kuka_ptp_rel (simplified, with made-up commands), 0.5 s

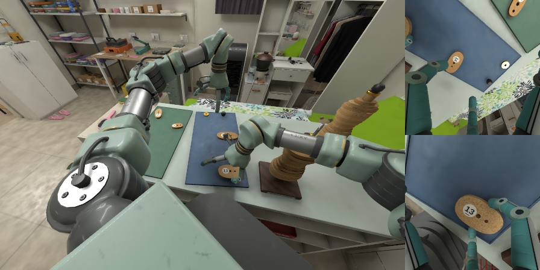R joints 90 -9 -102 87 -105 80 -60, 374 182 33, -13 16 -98, 63 -75 -21, 115, tips 0 -112 126, 37 20 147, -37 21 147. L joints 95 53 -79 79 -139 133 83, 542 397 190, 0 0 -100, -26 97 0, 136, tips 0 112 126, 50 -29 147, -51 -29 147. Torso joints 305. Base. Head 43 45. Camera 86 59 542, 51 48 -71, 68 -73 0

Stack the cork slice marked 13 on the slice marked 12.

R: PTP_REL {A1 11.32, A2 2.65, A3 7.09, A4 0.77, A5 7.70, A6 8.38, A7 -3.74}
R: GRIP(99.2)
L: GRIP(136.4)
